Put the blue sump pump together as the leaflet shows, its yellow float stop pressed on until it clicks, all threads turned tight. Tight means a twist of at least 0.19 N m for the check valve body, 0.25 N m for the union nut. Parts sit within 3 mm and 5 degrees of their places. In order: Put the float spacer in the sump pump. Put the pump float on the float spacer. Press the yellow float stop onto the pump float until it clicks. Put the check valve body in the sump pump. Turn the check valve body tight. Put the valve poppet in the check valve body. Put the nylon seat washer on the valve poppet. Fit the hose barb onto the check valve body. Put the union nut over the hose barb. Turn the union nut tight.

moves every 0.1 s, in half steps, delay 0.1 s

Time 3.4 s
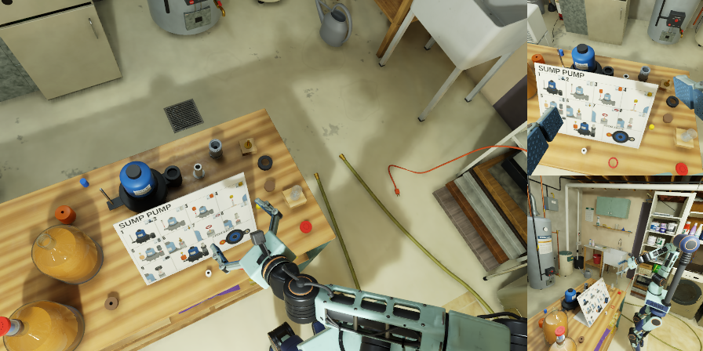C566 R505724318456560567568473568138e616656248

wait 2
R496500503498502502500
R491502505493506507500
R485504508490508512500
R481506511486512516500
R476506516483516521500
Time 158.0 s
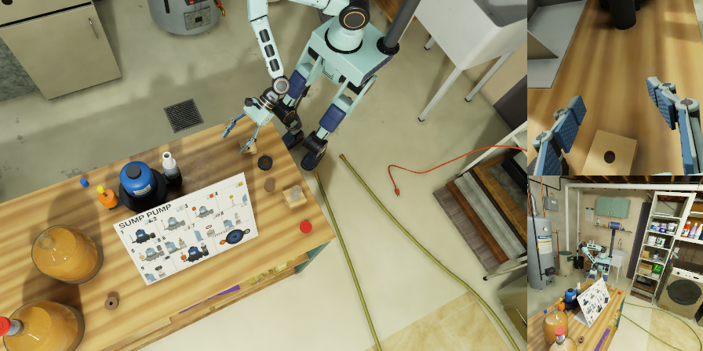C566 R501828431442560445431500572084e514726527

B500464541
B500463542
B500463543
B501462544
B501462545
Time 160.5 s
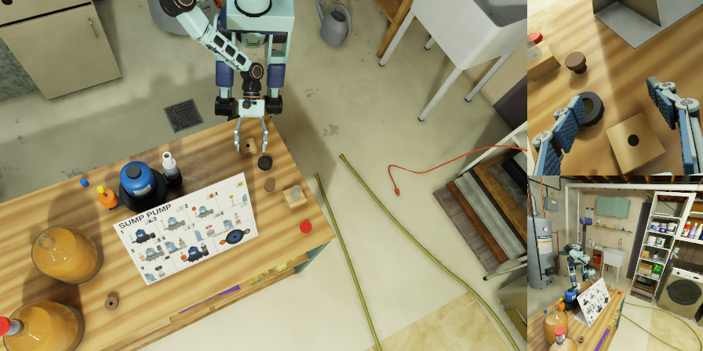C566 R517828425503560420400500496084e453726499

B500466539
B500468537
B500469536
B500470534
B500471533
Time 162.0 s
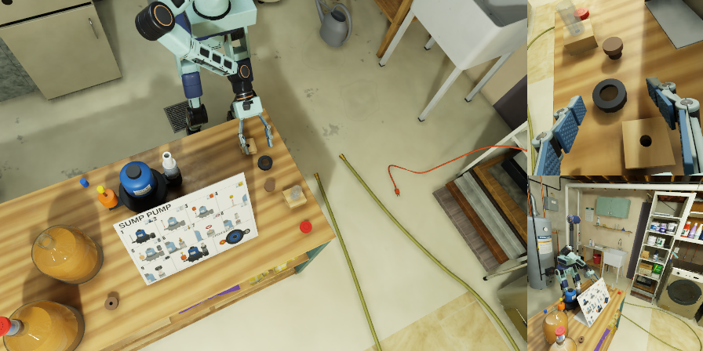C566 R524828427530560426407500462084e439726475

B500489513
B499492510
B499493508
B500495506
B500496504
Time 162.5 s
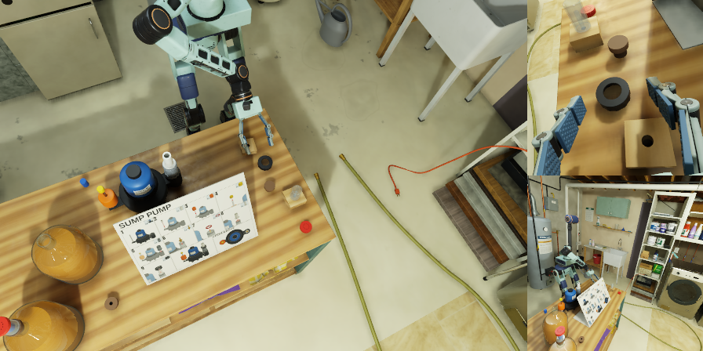C566 R525828428533560427409500458084e438726471

hold
hold
hold
R512520484500500500495
R522540471500500500490
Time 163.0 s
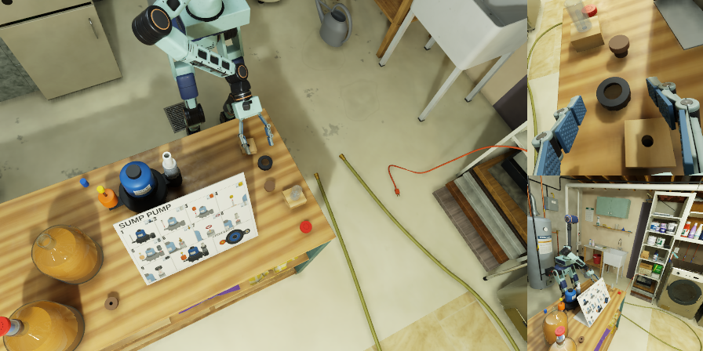C566 R525828428534560428409500457084e437726471

R528550468500498500500
R526544470
R517532475
R510524482
R505514493
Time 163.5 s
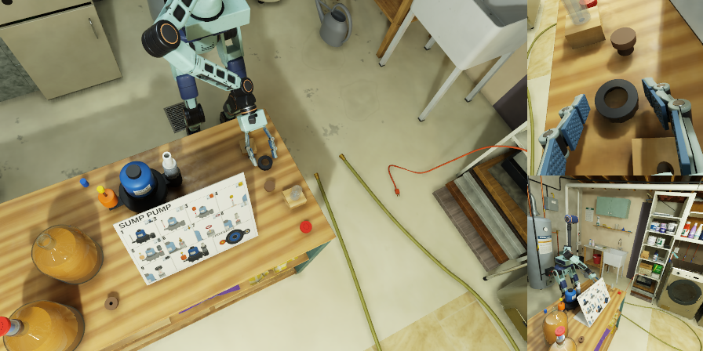C566 R531839419534560428410500457074e443736467

hold
hold
R500498500500500500460
R500500500500500500460
R500500500500500500460
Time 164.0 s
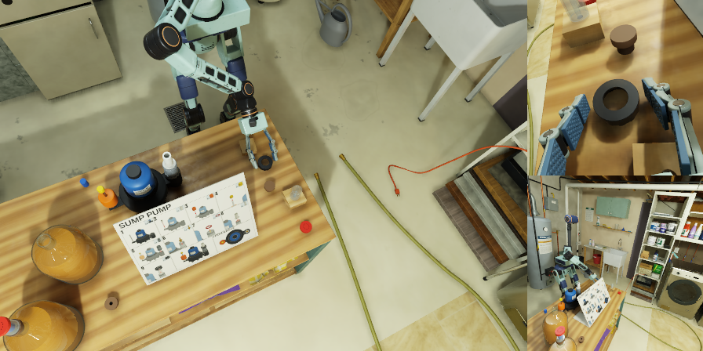C566 R531841418534560428410500457071e444738467

R500500500500500500460
R500500500500500500460
R500500500500500500490
R500500500500500500490
R500500500500500500490
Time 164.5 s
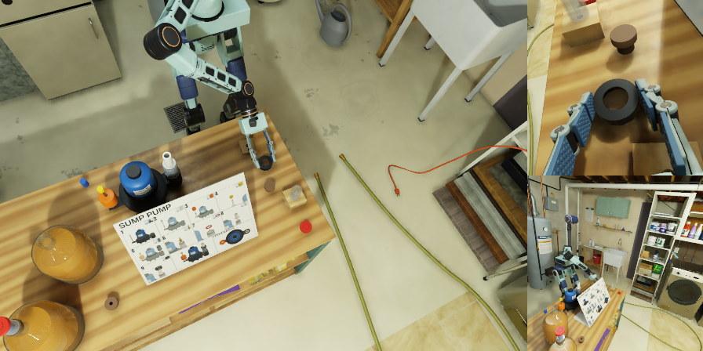C566 R531841419534560428410500457056e444738467

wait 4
R496472499
R487442494
R468422486500508500500
R451416481500516500500
R438414477500518500500
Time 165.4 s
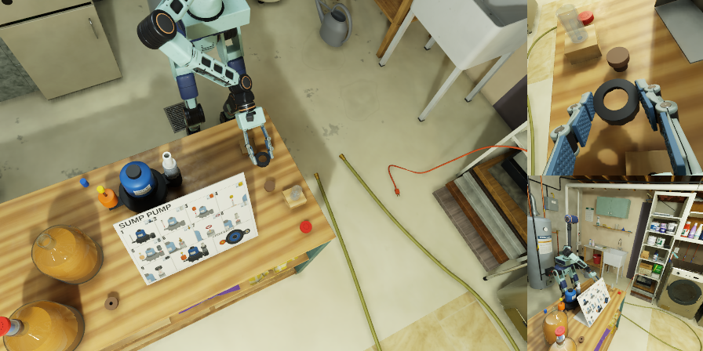C566 R526828417532560427408500460056e441728469

R434416475500518500500
R432416473500520500500
R434416473500520500500
R432418473500520500500
R429420472500520500500
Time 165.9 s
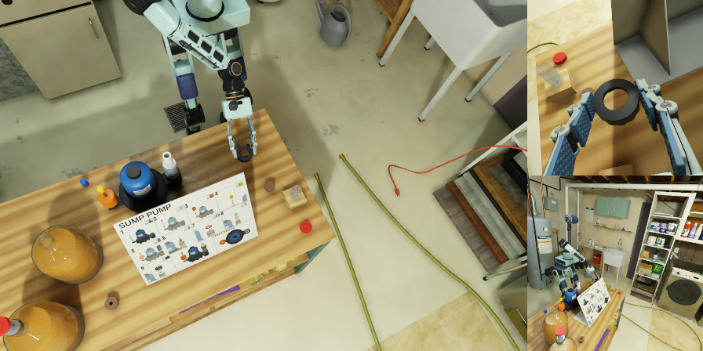C566 R508805410519560422403500477056e434705480

R425424470500520500500
R421430469498522502500
R414440466498522502500
R408450465500520500500
R402464464500520500500
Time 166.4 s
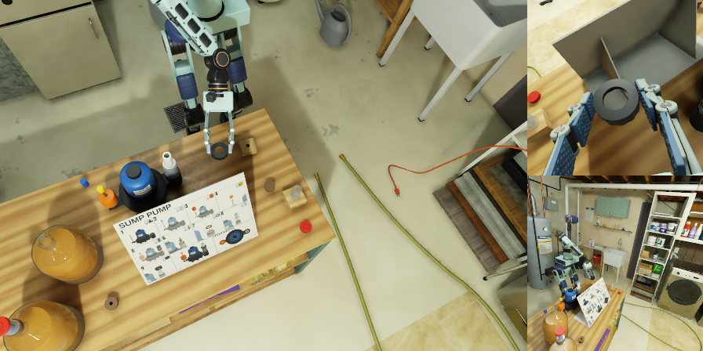C566 R486786402503560420400500496056e432687495

R398478462500520500500
R397490460498520500500
R397496460498520500500
R408500465500518500500
R423500473500514502500
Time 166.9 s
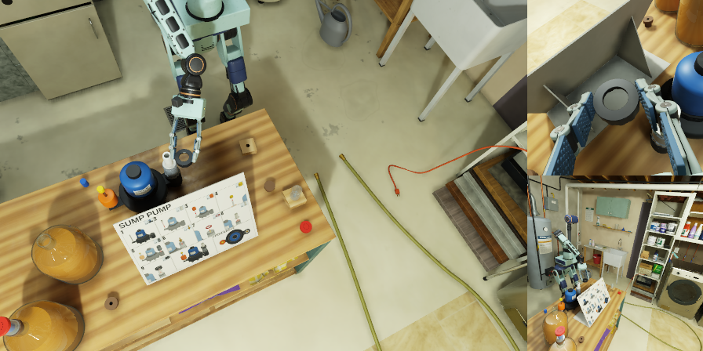C566 R459782391489560421401500515056e428684502

R445500482500510502500
R466500489
R485500494
hold
hold
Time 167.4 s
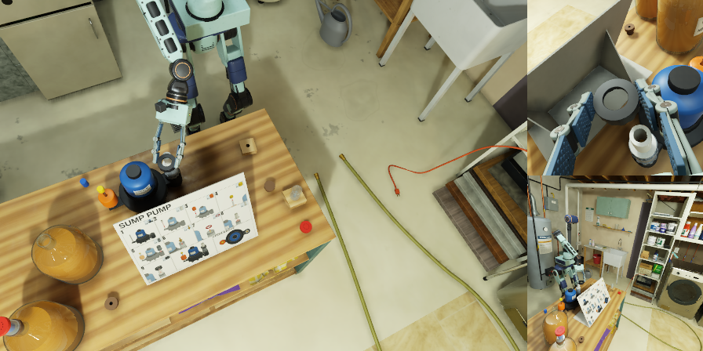C566 R448782388484560422402500520056e426685502

hold
R494506531
R488512560
R488512556
R490514532
R496526513
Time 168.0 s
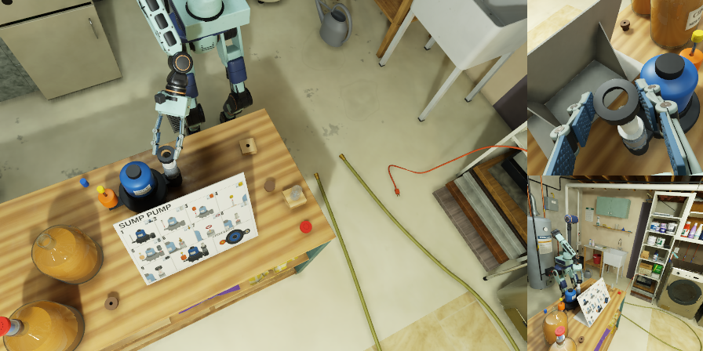C566 R446784397484560421402500520056e423683507

R499532504
R500522500
R502508500
hold
hold
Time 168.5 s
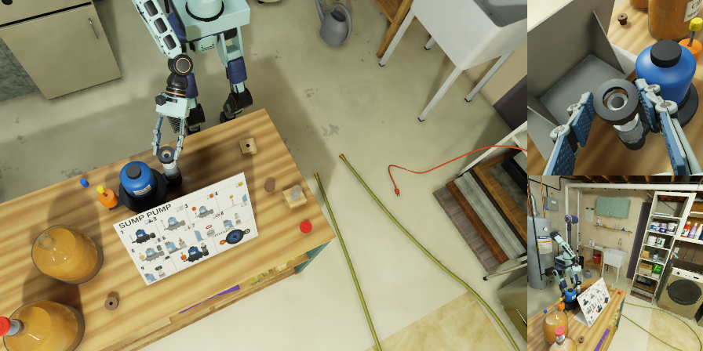C566 R446789398484560422402500520056e420687505

hold
R498502500
R498504502
R498506502
R500508500
R500510500
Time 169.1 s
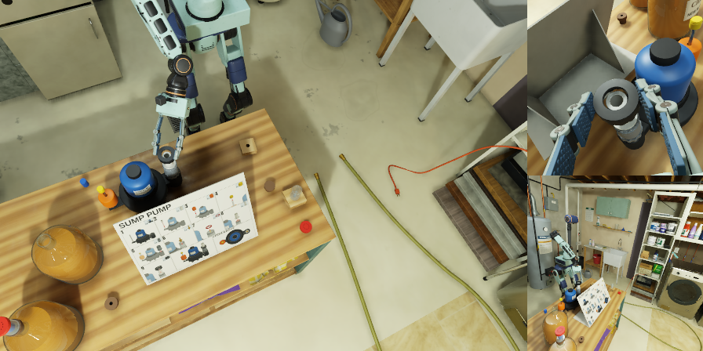C566 R446790399484560422402500520056e420687505

R500512500
R500512500
R500510500
R500510500
R500510500
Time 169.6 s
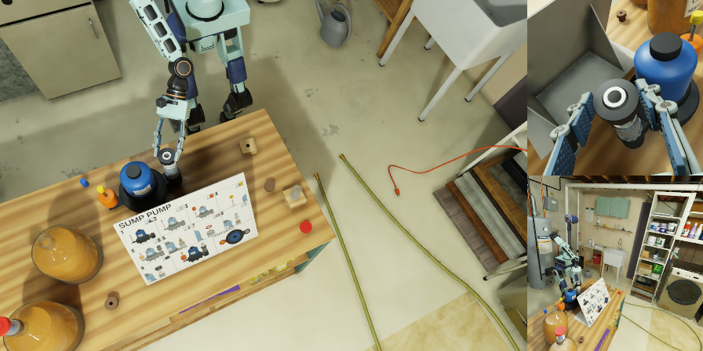C566 R446793399484560422402500520056e418690503

R500510500
R500510500
R500512500
R500512500
R500510500e489514495
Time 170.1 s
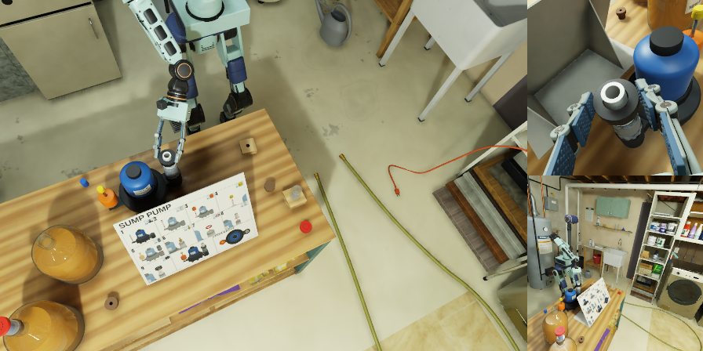C566 R446796399484560422402500520056e417692501

R500510500
R500510500
R500510500
R500510502
R500510502
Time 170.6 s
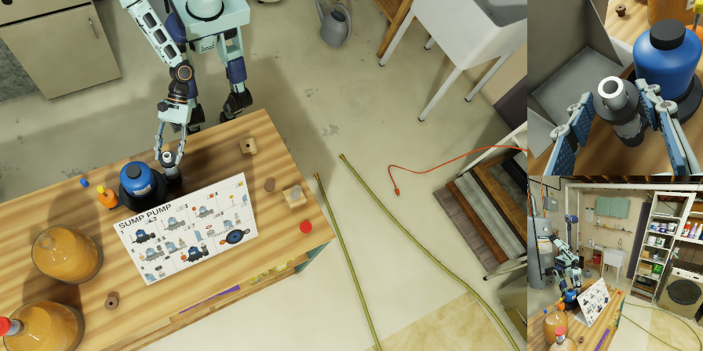C566 R446799399484560422402500520056e415695500

R500512500
R500512500
R500510500
R500510500
R500510500
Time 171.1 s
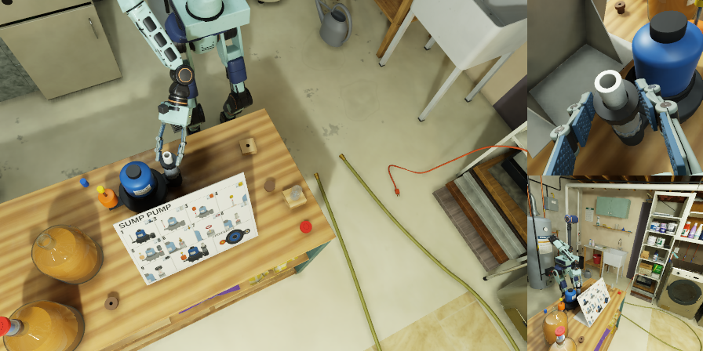C566 R446802399484560422402500520056e414698499

R500510500
R500510500
R500512500
R500500500
hold
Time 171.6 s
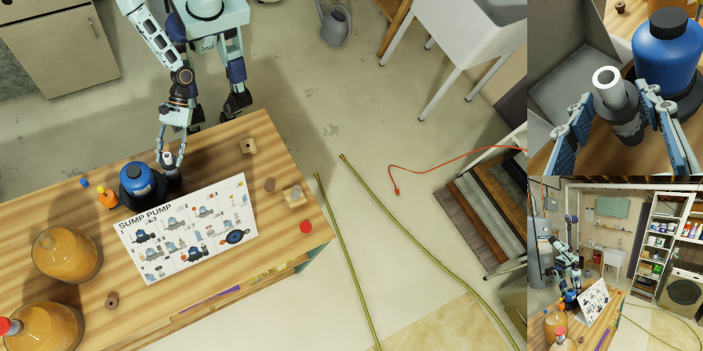C566 R446803399483559421402500520056e414700498

hold
hold
hold
hold
R500500500500500500511
hold
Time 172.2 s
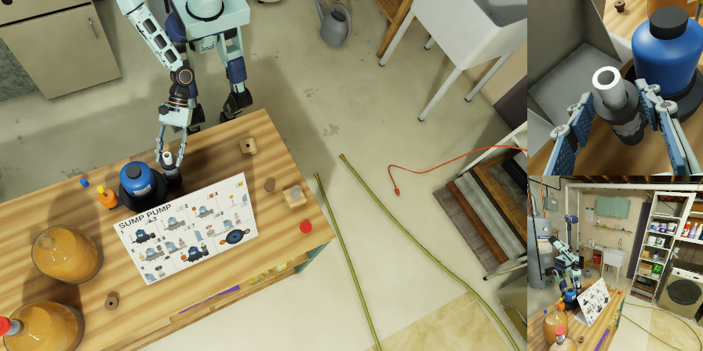C566 R446803399484560422402500520056e414699498

R500500500
hold
R498502500504500499500
R498504498518500495500
R498504498531500493500
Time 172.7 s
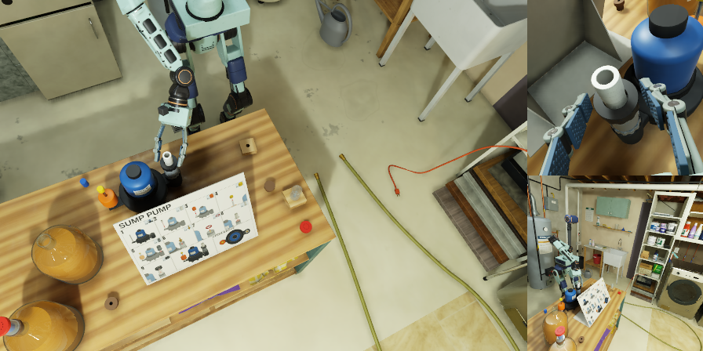C566 R445804399484562423402500520067e414699498

R500502500535500493500
R500498498533502493500e572450492
R499496496531502493500e551472491
R501498494529500494500
R501502496531500493500
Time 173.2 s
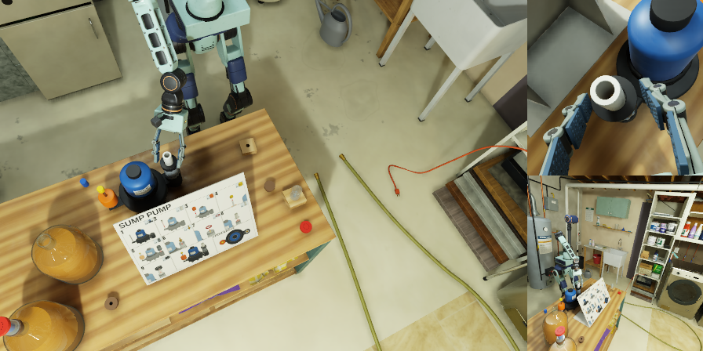C566 R445804398488583445402500521067e429687497

R500502498533500493500
R502504500535500491500
R502504500535500491500
R500502500535498493500
R500500498535498493500
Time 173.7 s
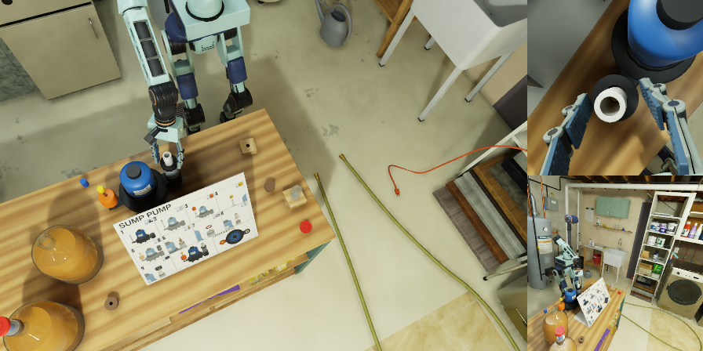C566 R445804397495596474402500521067e424697491

R502502498533500493500
R500502498533500493500
R500502500522500497500
R500502500508500499500
hold
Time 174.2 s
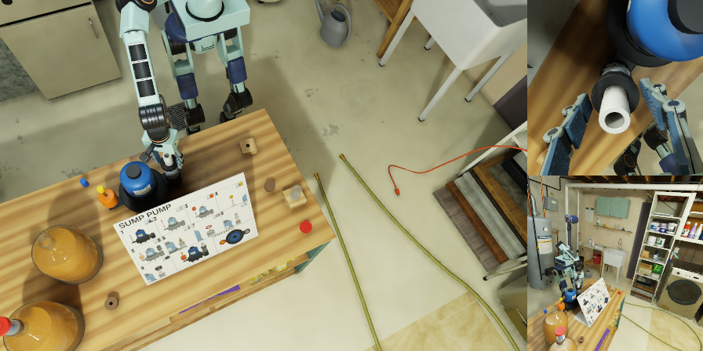C566 R445804397501600500402500520067e428712480

hold
R500500498500500500496
hold
hold
R498500500498490500504
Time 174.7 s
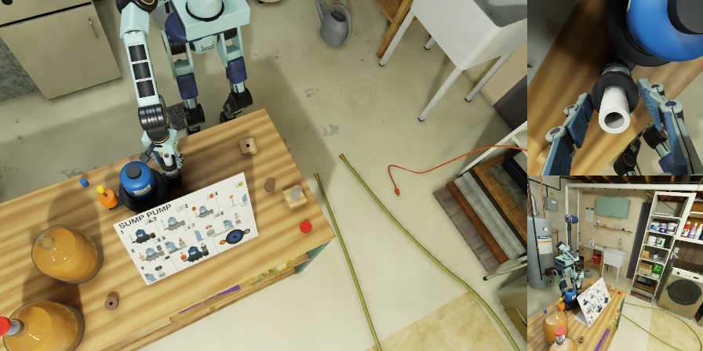C566 R445804397501600500402501520063e428712480

R498500500498478500493
R498498500500480500500
R500500500
R500500500500498502497
R500500500500502500500
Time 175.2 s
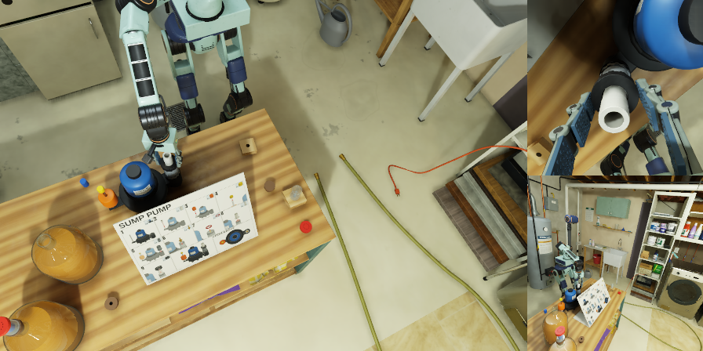C566 R445804397501600500400501509058e427713480

R500502500500538500500
R500502500500582502500
R498502500502606502500
R498502500502610500500
R498502500500610502500
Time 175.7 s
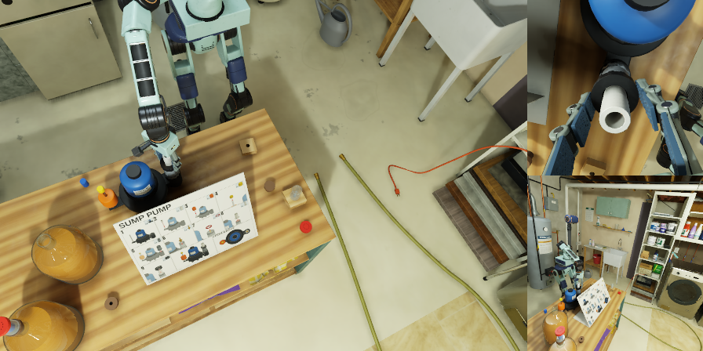C566 R445804396501600500423501564057e430711480

R498502500500612502500
R498502500502612502500
R498502500502610502500
R498500502502608502500e508496497
R498500502502610502500
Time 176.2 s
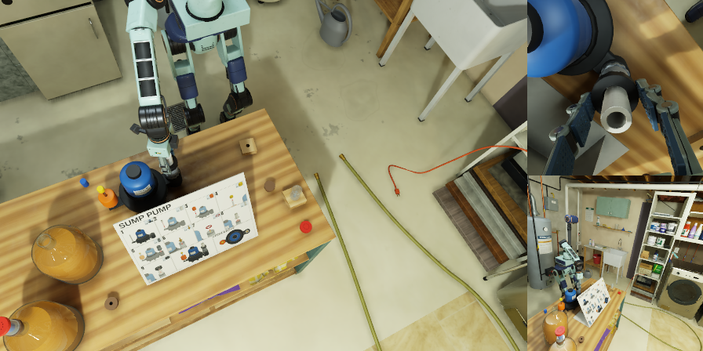C566 R445804396501600500517500599057e435706479

R498500502502612502500
R498500502502608502500
R500500502500574502500
R500500500500530500500e500500500
R500500500
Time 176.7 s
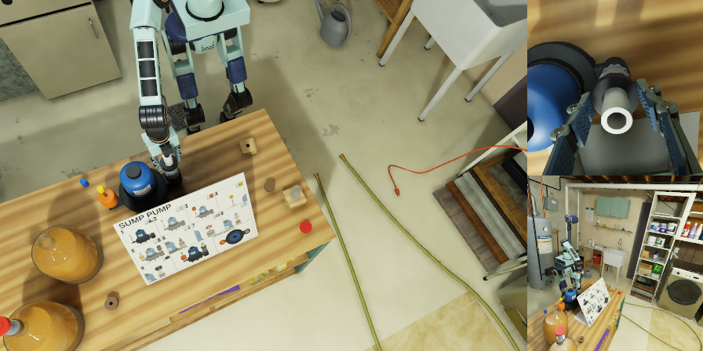C566 R445804396500600500585500552057e439704479

hold
R500500500500498500510
hold
hold
hold
